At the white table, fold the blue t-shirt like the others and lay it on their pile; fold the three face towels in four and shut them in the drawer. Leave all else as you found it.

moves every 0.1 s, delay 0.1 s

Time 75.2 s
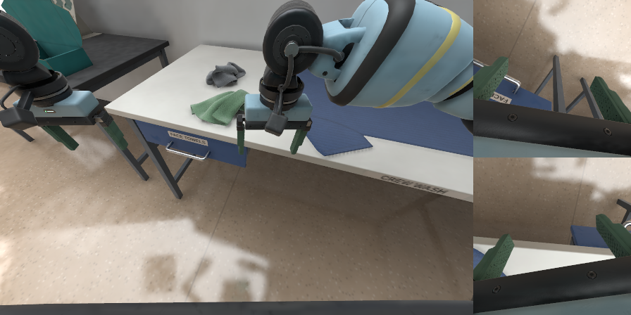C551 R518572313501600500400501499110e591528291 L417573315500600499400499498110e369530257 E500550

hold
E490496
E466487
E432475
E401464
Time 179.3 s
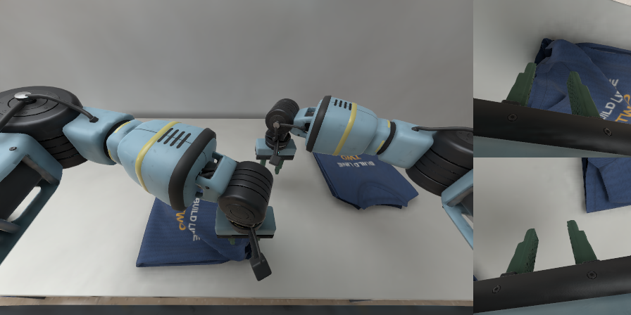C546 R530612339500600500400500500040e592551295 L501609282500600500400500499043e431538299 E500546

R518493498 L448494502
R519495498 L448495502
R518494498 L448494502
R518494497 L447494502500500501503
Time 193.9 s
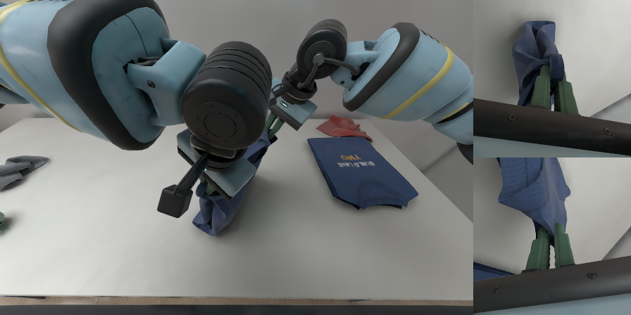C546 R522570338475595521428468561008e601537291 L485570296475595521427468561007e422513291 E500546

R517486498501512501500 L503486515501512501500e498492496
R517487498501512501500 L503486516502511501500
R516487499501512501500 L502486516502512501500
R516487498501512501500 L502487515501512501500
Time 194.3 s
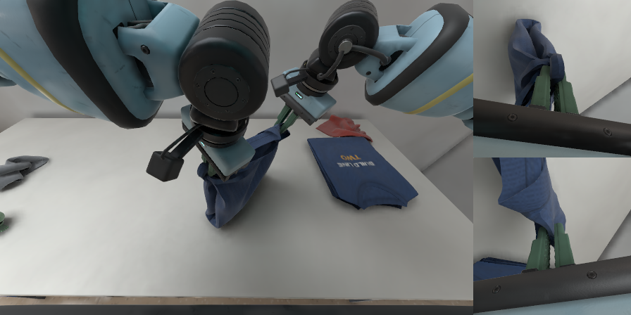C546 R529564337478594527440466572008e606534288 L486564303478594527439466572007e422509289 E500546

R517486498501511501500 L503486515501512501500
R517486498501511501500 L503486515502512501500
R517486498501512501500 L503486515502512501500
R517486498501512500500 L503486515502512501500
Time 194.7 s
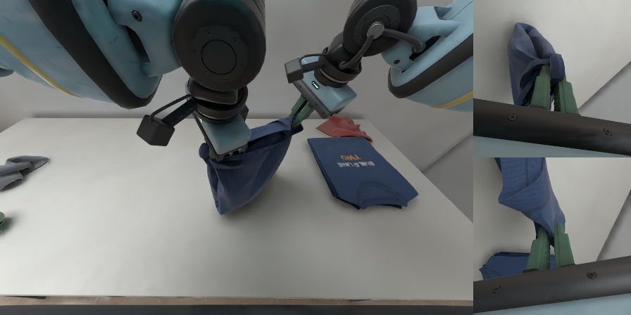C546 R536558337481593532453463580008e610532285 L487558309482593532454464581007e420508289 E500546

R516487496501512500500 L505486516502512501500
R515486495501512500500 L508486516502512501500
R514486494501512500500 L510486516502512501500
R514486494502512501500e507489491 L509486516502512500500
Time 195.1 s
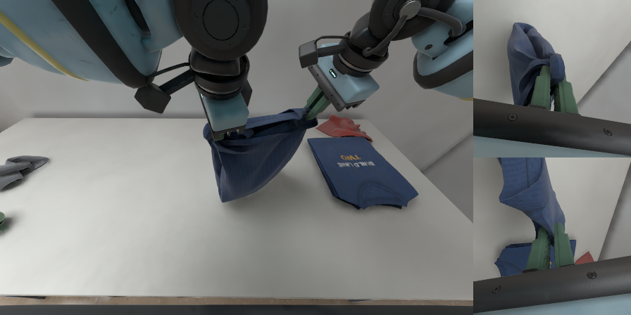C546 R543552335487592536468462587008e614529282 L490552316487592536469461587007e421508288 E500546

R514486493502512501500 L509486515501511500500
R514486493501512500500 L509485515502511500500
R514486494501512500500 L510485515502512500500e504496499
R514487494501512500500 L509486515502512501500e504496499
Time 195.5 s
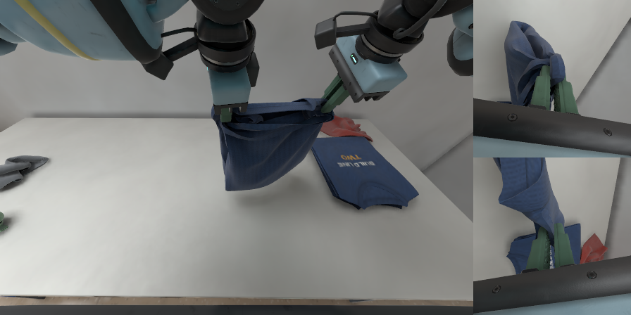C546 R549546332493592540484460590008e617525278 L494546323493591540484460590007e423507288 E500546

R514486494502512500500 L509486516502512501500e505498500
R513487494501511500500 L508487514502511500500e504499500
R509492496501507500500 L505492509501507500500
hold
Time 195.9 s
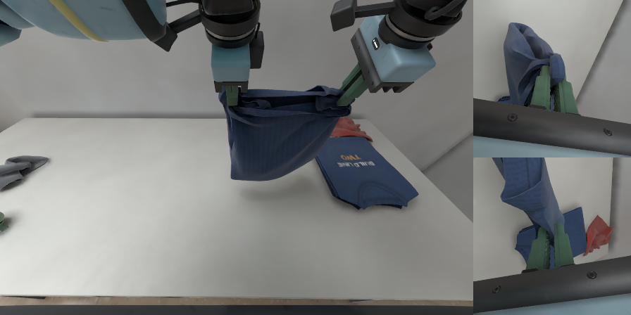C546 R555541329499591542499458591007e618521275 L498541329499591542499458591007e424506288 E500546

R500500500500501500500
L500500500
hold
hold
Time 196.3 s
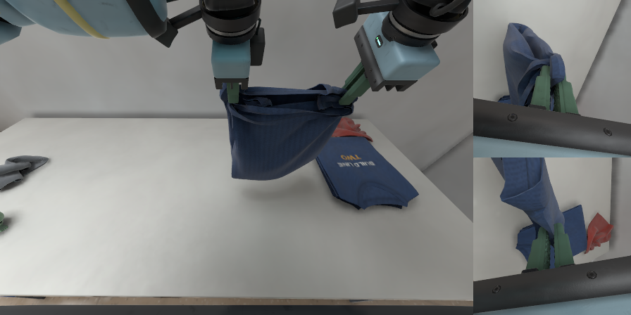C546 R555540329500591542500458591007e619521275 L498540329499591542500458591007e425506288 E500546

hold
hold
hold
hold
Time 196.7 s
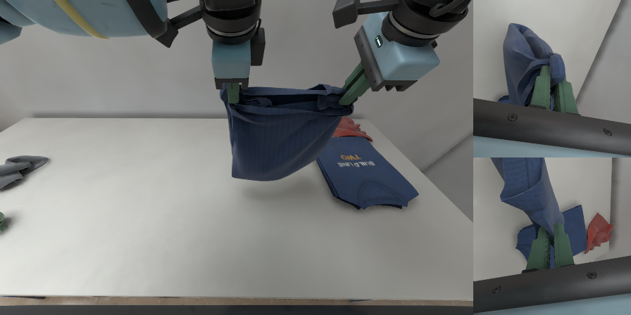C546 R555540329500591542500458591007e619521275 L498540329499591542499458591007e425506288 E500546

hold
hold
hold
hold
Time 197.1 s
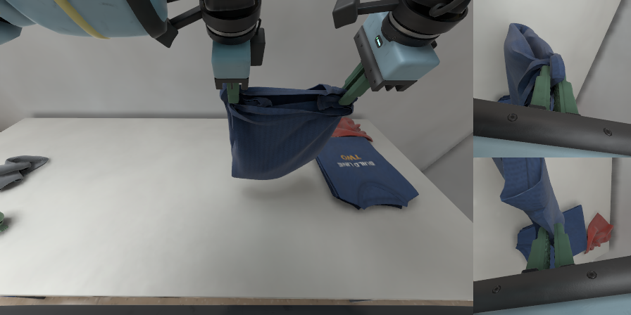C546 R555540329500591542500458591007e619521275 L498540329499591542499458591007e425506288 E500546

hold
hold
hold
hold
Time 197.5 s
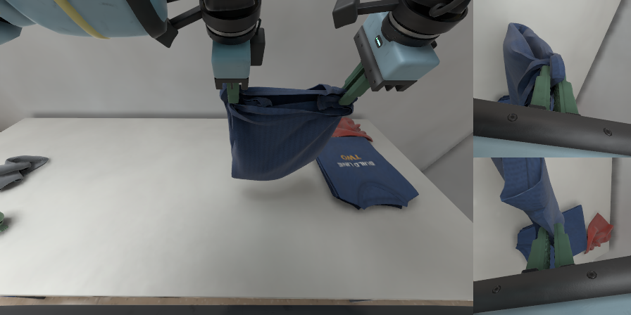C546 R555540329500591542500458591007e619521275 L498540329499591542499458591007e425506288 E500546

hold
hold
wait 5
B500498500
B501495500
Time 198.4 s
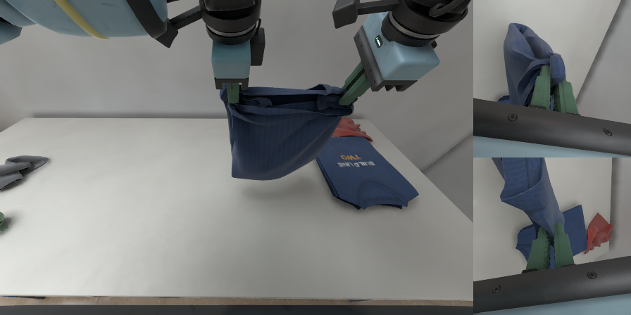C546 R555540329500591542500458591007e619521275 L498540329499591542499458591007e425506288 E500546

B502492500
R502500500 B503488499
B504485499
B505482499
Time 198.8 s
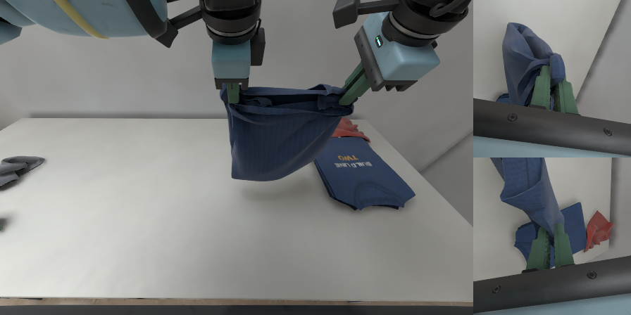C546 R555540329500591542500458591007e618521275 L498540329500591542499458591007e424506288 E500546

B506478499
B507475499
B507473499
B508471498
